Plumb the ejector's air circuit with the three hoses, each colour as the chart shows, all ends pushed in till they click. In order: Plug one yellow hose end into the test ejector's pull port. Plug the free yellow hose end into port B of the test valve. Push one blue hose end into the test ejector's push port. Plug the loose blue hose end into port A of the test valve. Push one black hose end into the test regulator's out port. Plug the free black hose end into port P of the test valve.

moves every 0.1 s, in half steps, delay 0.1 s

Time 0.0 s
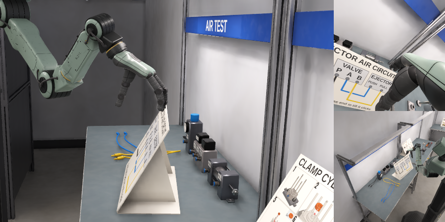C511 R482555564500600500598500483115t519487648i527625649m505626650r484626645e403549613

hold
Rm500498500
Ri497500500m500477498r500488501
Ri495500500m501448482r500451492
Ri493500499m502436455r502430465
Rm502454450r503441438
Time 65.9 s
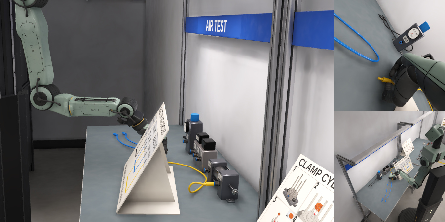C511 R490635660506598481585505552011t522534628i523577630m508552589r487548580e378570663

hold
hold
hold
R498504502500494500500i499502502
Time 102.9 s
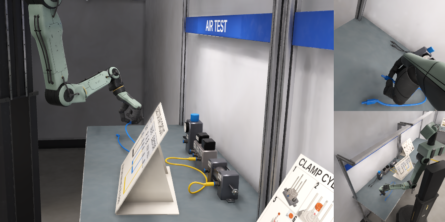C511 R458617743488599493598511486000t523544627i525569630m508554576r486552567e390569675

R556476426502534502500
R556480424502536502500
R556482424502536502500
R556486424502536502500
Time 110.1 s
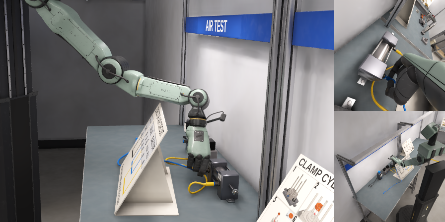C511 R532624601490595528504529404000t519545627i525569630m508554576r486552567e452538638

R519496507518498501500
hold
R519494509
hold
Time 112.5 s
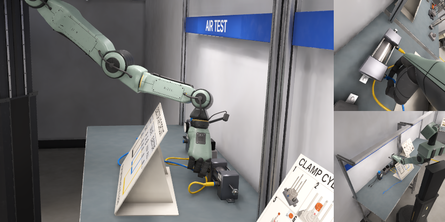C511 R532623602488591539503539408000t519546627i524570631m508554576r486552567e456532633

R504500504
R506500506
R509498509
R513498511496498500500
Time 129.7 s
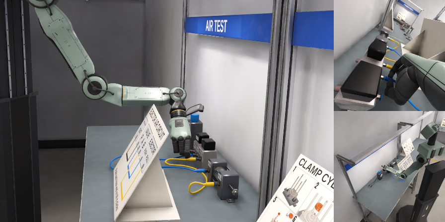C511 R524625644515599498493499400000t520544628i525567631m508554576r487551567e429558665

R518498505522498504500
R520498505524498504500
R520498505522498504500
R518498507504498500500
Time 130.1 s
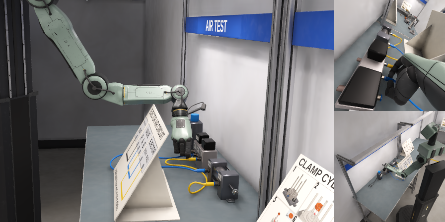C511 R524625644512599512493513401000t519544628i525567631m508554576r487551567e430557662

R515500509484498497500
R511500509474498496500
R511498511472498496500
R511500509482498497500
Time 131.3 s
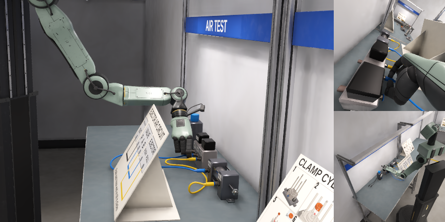C511 R525624644515599497494498400000t520544628i525567631m508554576r487551567e430558665

hold
hold
R498502500t504517491i503482489
R498500500t501506497i501493497
R496490500t500499500i501500500
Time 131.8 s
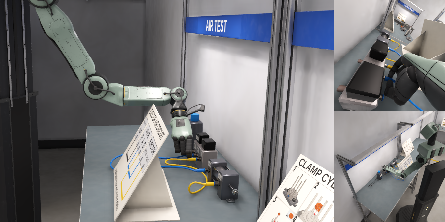C511 R525624644515599497494498400000t520544628i525567631m508554576r487551567e429558665

R492480499i501500500
R488468499i500500499
R486462499t500500499i499500499
R488466499t501496500i499505499m500499505r500498505
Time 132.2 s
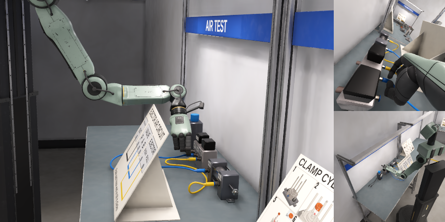C511 R523620644515599497494498400000t520542628i526568631m508554576r487551567e427559665

R490476499t501493501i498509500m500499507r500497507
R496488500t502492501i498509500m500500507r500498509
Rm500500507r500499507
R500498500t501498500m500499506r500500505
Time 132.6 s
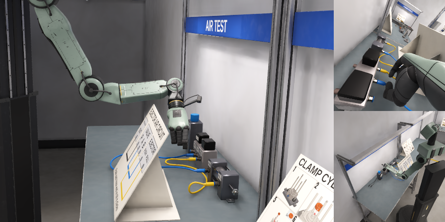C511 R521615644515599497494498400009t521536629i524576631m508554582r487549574e425560665

Rm500499505r500500503
hold
Rr500500501
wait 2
R494496522498492500500
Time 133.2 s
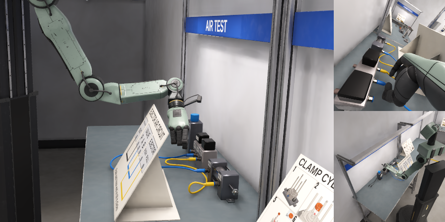C511 R521615644515599497494498400012t522534629i523578631m508553589r487548579e425560665

R485494543498484502500
R475490566496476502500
R470488582494470502500
R469488590494466502500
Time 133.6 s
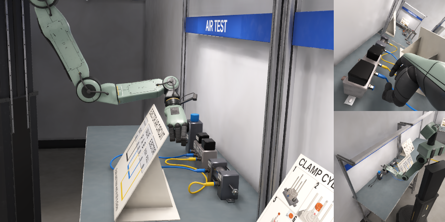C511 R518613653514599497506496400012t522534629i523578631m508553589r487548580e420562667

R469488592494464502500
R471488592494462500500
R473490592496462500500
R475492592496464502500
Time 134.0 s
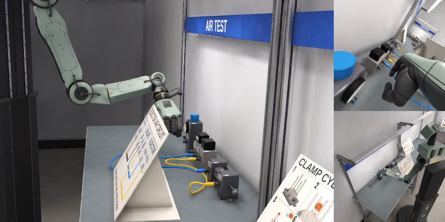C511 R512610673515599495532490406012t522534629i523578631m508553589r487548580e410565671

R477492591496464500500
R481494589496464500500
R487498587496464500500
R496502584496464500500
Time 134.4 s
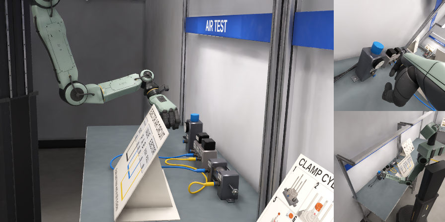C511 R507608693516599495557487419012t522534629i523578631m508553589r487548580e404567673

R504506583496462500500
R516512579498462500500
R526516574498464502500
R535522571498464502500
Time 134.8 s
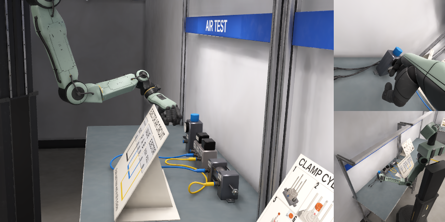C511 R507610712518598496578484439012t522534629i523578631m508553589r487548580e403566677

R541526569500462500500
R545530568498462500500
R547532566498464500500
R548534560498466500500
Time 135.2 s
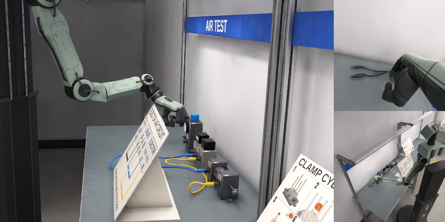C511 R516616728517599497592483464012t522534629i523578631m508553589r487548580e409563682

R544534551500468500500
R535526539500474500500
R524518524500482498500
R513510511
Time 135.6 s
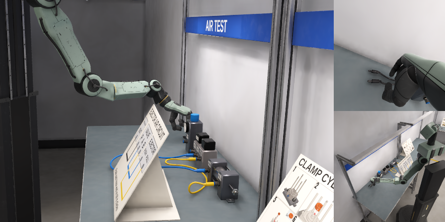C511 R525623740516599499598484487012t522534629i523578631m508553589r487548580e418559688

hold
R502500498
hold
hold
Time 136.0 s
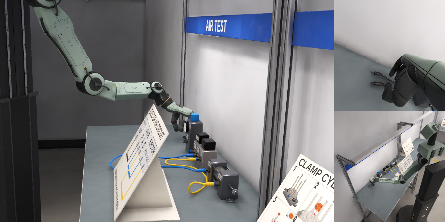C511 R526624741517598500598483490012t522534629i523578631m508553589r487548580e419558688

hold
hold
R500508506500492500500
R501516510500486500500
R501522512500484500500
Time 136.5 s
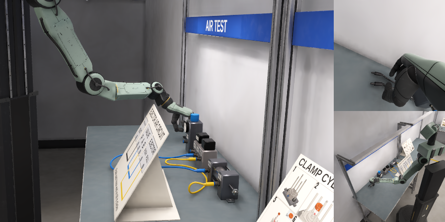C511 R527625742518598500598483493012t522534629i523578631m508553589r487548580e419558688

R501524514500482500500
R501528510500486500500
R500530506502492500500
R500528502
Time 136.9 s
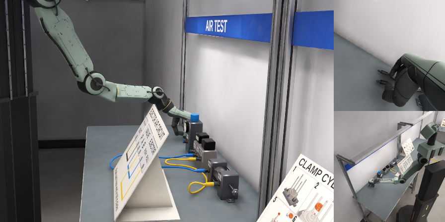C511 R527630745517598502598483505012t522534629i523578631m508553589r487548580e421557688

R500522500
R500512500500500500500
hold
hold
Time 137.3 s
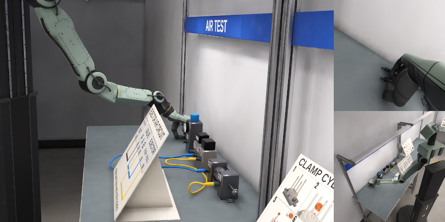C511 R527635745517598503598483506011t522535628i523578631m508553589r487548580e422557689

Rt500501501i500498500
Rt501504501i501495500
hold
Ri500495500
Rt500502500i500495500
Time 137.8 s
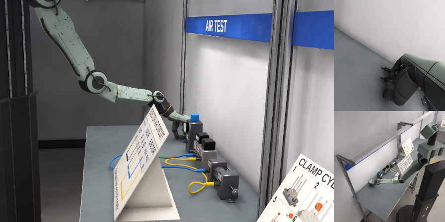C511 R527635745517599503598483506006t522538628i524574631m508553589r487548580e422557689

Ri501495500
Ri501495500
Rt500501499i501496498
Rt501510495i502489493m500500497r500500497
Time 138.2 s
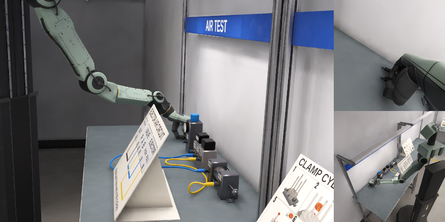C511 R527635745517598503598483506002t522540628i525569631m508553589r487548580e422557689

Rt502519490i503483488m500500496r500500496
R500498500t503521489i504481487
R500488500t503521489i504479487m500500496r500500497
R500476500m500500496r500500497
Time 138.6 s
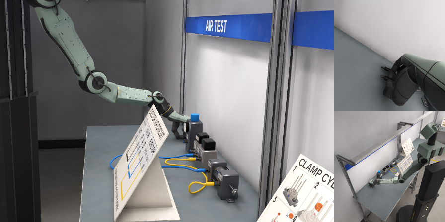C511 R527635745517599503598483506000t523543627i526567630m508553586r487548576e422557689

R500460500m500500496r500500497
R500452500t502521489m500500496r500501497
R500456498m500500496r500501497
R500468498
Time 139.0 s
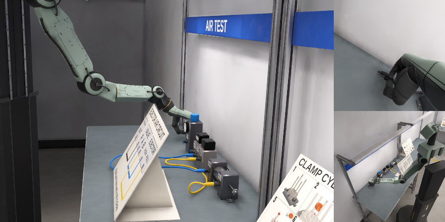C511 R527627745517598503598483506000t523543627i525567631m508553581r487549572e420558687

R500482500m500501497r500501497
hold
hold
Ri505479485r500502499
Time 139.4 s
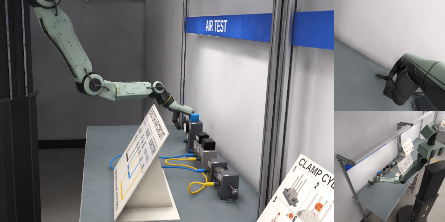C511 R527623745517598503598483506000t523543627i525567631m508554576r487550569e419559687

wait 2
R478492502500498500500
R453486507500496500500
R429482507500494500500
R411476509500494500500
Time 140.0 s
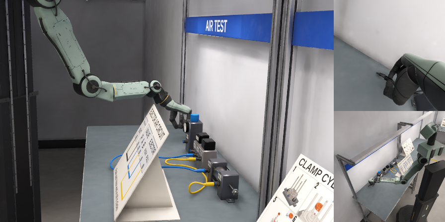C511 R522621746517598503598483507000t523543627i525567631m508554576r487552568e415561685

R401476505500496500500
R398478500500500502500
R398480492502508502500
R399484482502516502500
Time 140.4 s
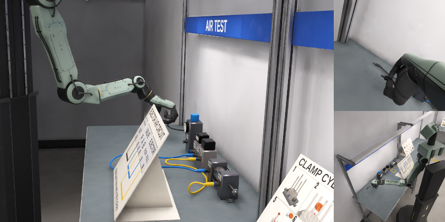C511 R501616747517598504598482510000t523543627i525567631m508554576r487552568e400567677

R404490471500526502500
R415494461500534502500
R431496457500536502500
R449498454500536502500
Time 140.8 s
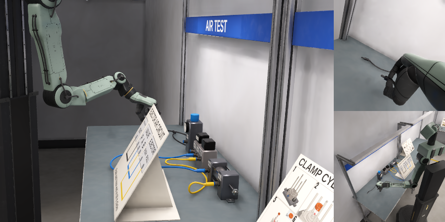C511 R480613741518598503598482492000t523543627i525567631m508554576r487552568e388570669

R464500451498538502500
R474502450498538502500
R484500449500538502500
R492498447500538502500
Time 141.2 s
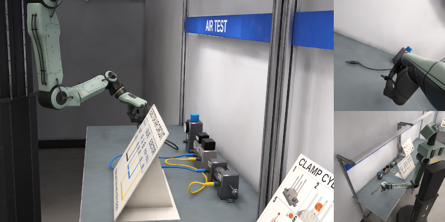C511 R471612730518598498592483465000t523543627i525567631m508554576r487552568e385570665

R504498446498538502500
R514500447498538500500
R524500448498538500500
R532500446498538500500
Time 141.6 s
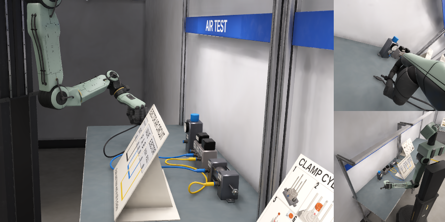C511 R471612718516598494578483440000t523543627i525567631m508554576r487552568e386570666

R540500447498538500500
R546502451500538500500
R554504454500538500500
R559506456498538500500
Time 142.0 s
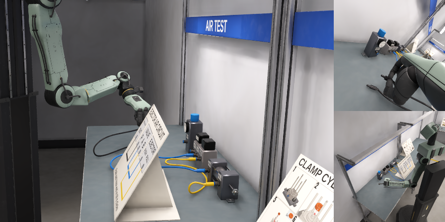C511 R479612706514599490558484420000t523543627i525567631m508554576r487552568e392569671

R563508461498538500500
R567510463498538500500
R573512467500536498500
R573514469500536498500
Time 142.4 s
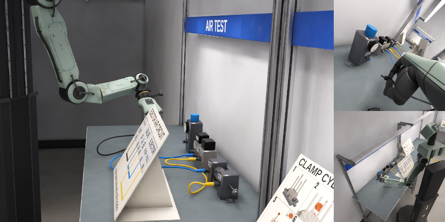C511 R493614697510599486532483407000t523543627i525567631m508554576r487552568e406565679

R564520473500532500500
R558526476500526500500
R538532481500518498500
R517534487500508498500
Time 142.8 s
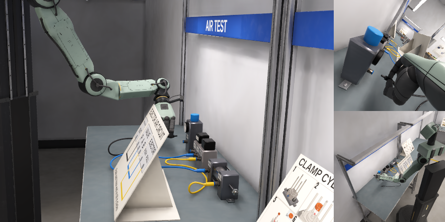C511 R507619691506599484508484402000t523543627i525567631m508554576r487552568e424557685

R502526494
hold
hold
hold
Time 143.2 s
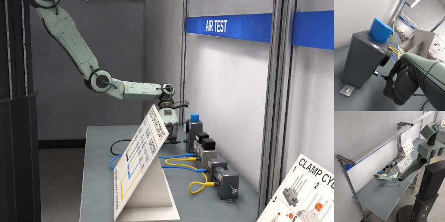C511 R510625689506598484505483401000t523543627i525567631m508554576r487552568e428555686

hold
R504498500500500504500
R508498503498498506500
R508498505497498508500
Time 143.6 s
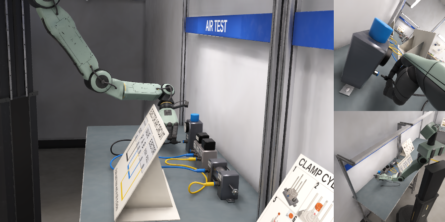C511 R510625689505599484505483402000t523543627i525567631m508554576r487552568e428554686

R508498505
R508498503500500504500
R510498501
R510498501
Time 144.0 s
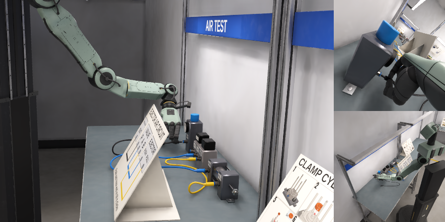C511 R511624690501598482507482402000t523543627i525567631m508554576r487552568e432551688

R508500501
hold
R504500500t503520489i505478484m500500499
hold
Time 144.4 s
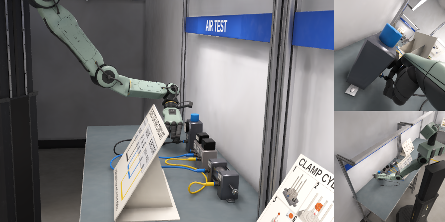C511 R513624690501598482507482402000t523543627i525567631m508554576r487552568e434550689

hold
R508500503
R514500503
R518500505
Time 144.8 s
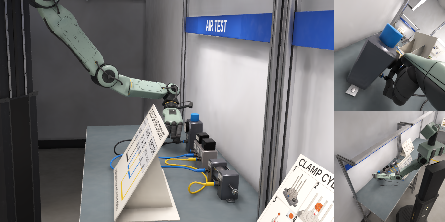C511 R513624690501598482507482402000t523543627i525567631m508554575r487552568e434549689

R518502505
R517502507504500500500
R519500507508500501500
R519500507516498501500
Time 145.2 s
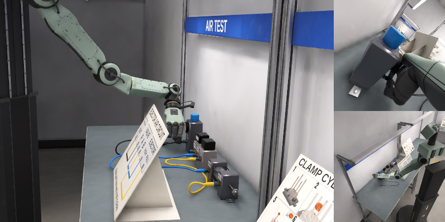C511 R515624690501599484506484401000t522543627i525567631m508554575r487552568e437547690

R519500507522498504500i505479485
R520500505526498504500
R518502505522498504500
R514502507502500502500
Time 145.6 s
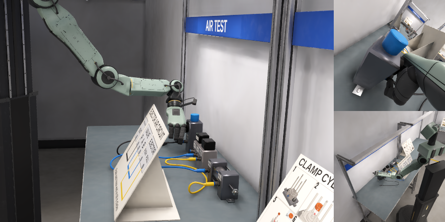C511 R516624691499600500506500400000t521544627i525567631m508554575r487552568e435550686

R513500509484500499500
R513502511474498496500
R513502511472498496500
R513500509482498497500
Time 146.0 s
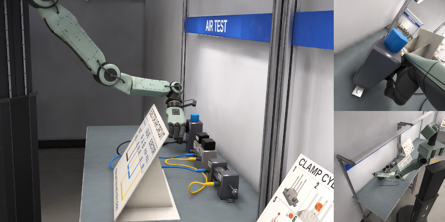C511 R516624691500599488506488401000t521544627i524568631m508554575r487552568e437548688

hold
hold
R508500503
R500500500
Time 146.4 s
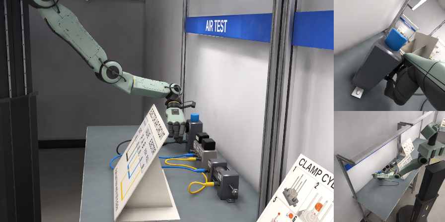C511 R516624691502598483506483402000t521544627i524568631m508554575r487552568e439545691

R496500500
R494502500
hold
hold
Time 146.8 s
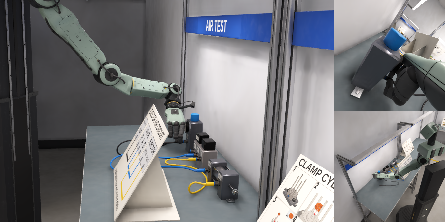C511 R516624691502599483506483402000t522544627i525567631m508554575r487552568e437548690

hold
R498502500t502515492i504483490
R500500500t500505498i501494497
R498490502t500499500i500499500
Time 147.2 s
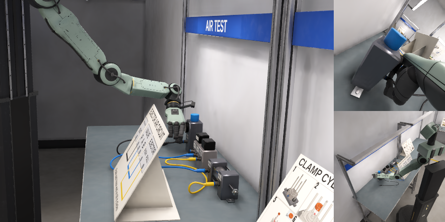C511 R516624691502598483507483402000t522543627i524567631m508554575r487552568e437547690

R494480502i500499500
R490468501i500500499
R488462501i500500499
R488466501t500496501i499506500m500499505r500498504
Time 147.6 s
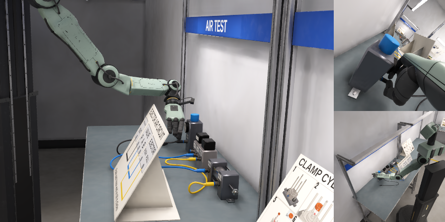C511 R515619691502598483507483402000t522542627i525567631m508554575r487552568e434549689

R492474501t500493501i499509500m500499507r500497507
R496488500t500492502i499509500m499501508r500497508
R500498500t500495501m499500507r500499506
Rt500498500m500500506r500499505
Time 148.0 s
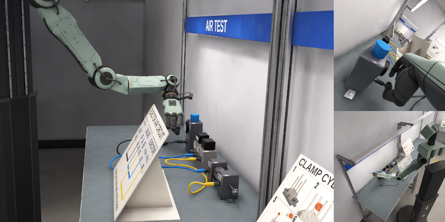C511 R513614691502598483507483402011t522535629i523577631m508553583r487549575e432552688

Rm500500503
Rm500500502
Rm500500502
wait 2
R493500510502492500500
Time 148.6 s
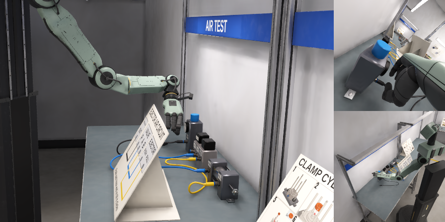C511 R513614691502598483507483402012t522534628i523578631m508553589r487548579e432551688

R484502521504484500500
R476504530506476500500
R471506538508470503500
R469508544510466503500
